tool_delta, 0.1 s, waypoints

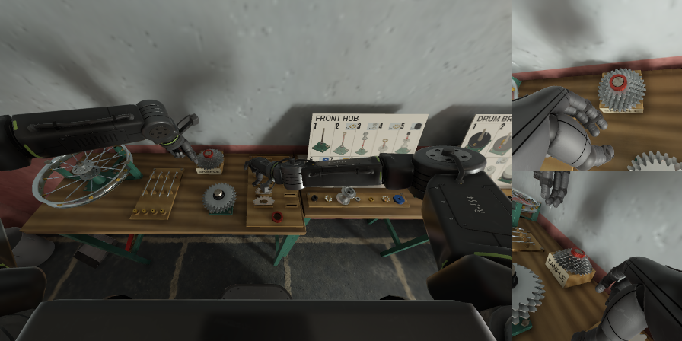R -21 505 371, -41 91 10, -48 -31 82, 37, tips 13 6 104, 13 73 105, 6 37 62, -8 34 56, -18 33 50. L -208 428 385, 36 92 -15, 53 -33 -78, 18, tips 13 -24 105, 20 -54 105, 6 -55 105, -8 -34 55, -18 -32 50. Base. Head 0 52. Camera 1476, 0 79 61, 100 0 0

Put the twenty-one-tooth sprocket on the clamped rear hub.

R456494490502475465501t500500500i500500500m500500500r500500500l500500500 L534512512504494506499t500500499i500500500m500500500l500500499 B500501500 E503499
